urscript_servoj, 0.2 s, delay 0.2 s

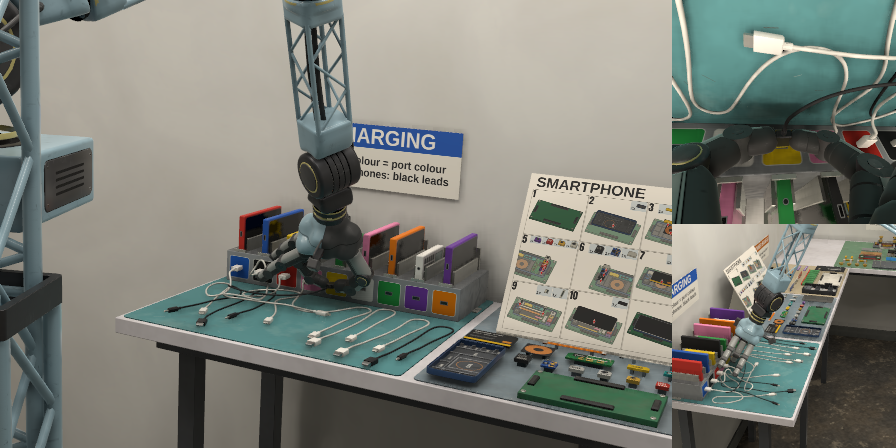R joints 42 60 12 99 -78 -7 -35, 752 -359 31, 49 0 -87, 20 97 12, 10, tips 0 -18 157, 30 126 155, 0 15 160, -30 126 155. Torso joints 644. Camera -938 -542 495, 97 10 -20, 12 -99 5
servoj([0.7350, 1.0409, 0.2119, 1.7295, -1.3618, -0.1299, -0.6106])
rq_move(238)
set_thumb([0.000, -0.018, 0.157])
set_index([0.030, 0.126, 0.155])
set_middle([0.000, 0.015, 0.160])
set_ring([-0.030, 0.126, 0.155])
set_torso([0.644])

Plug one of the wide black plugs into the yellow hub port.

servoj([0.7453, 1.0512, 0.2307, 1.7160, -1.3906, -0.1140, -0.5902])
rq_move(255)
set_thumb([0.000, -0.010, 0.152])
set_middle([0.000, 0.000, 0.152])
